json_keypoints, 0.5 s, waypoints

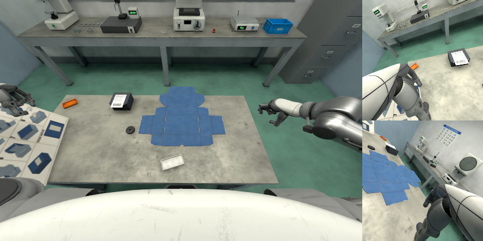R 463 -409 195, 15 4 -99, 83 54 14, 27, tips 15 21 122, 17 80 123, 7 47 80, -11 43 71. L 433 611 294, -17 -22 -96, -88 -40 25, 27, tips 15 -21 122, 17 -81 124, 7 -47 80, -11 -43 71. Base. Head 0 56. Camera 123 0 676, 56 0 -83, 0 -100 0
{"right": {"points": [445.9, -414.0, 313.8, 444.0, -422.1, 191.8, 482.7, -396.8, 198.5], "thumb": [14.8, 20.6, 122.1], "index": [16.8, 80.2, 123.2], "middle": [6.8, 46.9, 80.4], "ring": [-10.7, 43.1, 70.9]}, "left": {"points": [452.8, 637.0, 409.5, 412.1, 601.1, 299.9, 453.6, 620.1, 288.4], "thumb": [14.8, -20.5, 122.2], "index": [16.5, -80.7, 123.5], "middle": [6.9, -47.0, 80.0], "ring": [-10.8, -43.5, 71.4]}, "base": [0.0, 0.0, 0.000], "head": [0.001, 0.978]}

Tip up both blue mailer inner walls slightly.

{"right": {"points": [477.2, -374.3, 295.1, 474.3, -381.2, 173.0, 506.0, -347.3, 179.4], "thumb": [14.6, 20.6, 122.7], "index": [16.2, 81.1, 123.5], "middle": [6.5, 47.0, 80.2], "ring": [-10.7, 43.1, 70.8]}, "left": {"points": [484.2, 533.1, 390.3, 442.8, 516.8, 276.4, 489.4, 520.2, 268.8], "thumb": [14.5, -20.1, 122.4], "index": [16.1, -80.5, 123.9], "middle": [6.9, -47.0, 79.5], "ring": [-10.3, -43.0, 71.7]}, "base": [-0.2, -0.3, 0.000]}
